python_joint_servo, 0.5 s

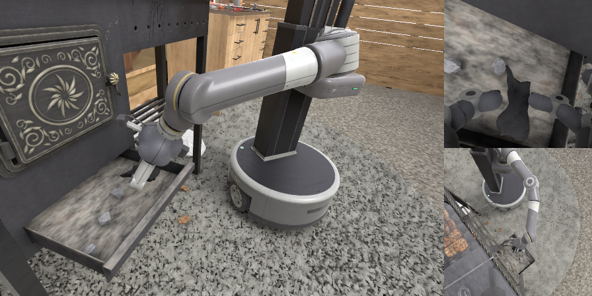R joints 43 86 -70 51 -115 -66 -36, 239 -781 77, -39 -37 -84, -86 48 19, 32, tips 0 -32 158, 30 94 176, 0 24 161, -30 94 176. Torso joints 484. Camera 739 -823 470, -73 41 -54, 43 90 10
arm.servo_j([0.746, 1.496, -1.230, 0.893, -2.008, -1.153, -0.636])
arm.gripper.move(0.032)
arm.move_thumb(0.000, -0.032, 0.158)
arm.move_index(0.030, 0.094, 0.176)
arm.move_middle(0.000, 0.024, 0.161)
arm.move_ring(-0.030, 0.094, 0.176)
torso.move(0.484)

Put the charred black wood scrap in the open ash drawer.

arm.servo_j([0.829, 1.585, -1.205, 0.712, -1.999, -1.114, -0.685])
arm.gripper.move(0.018)
arm.move_thumb(0.000, -0.018, 0.151)
arm.move_middle(0.000, 0.002, 0.148)
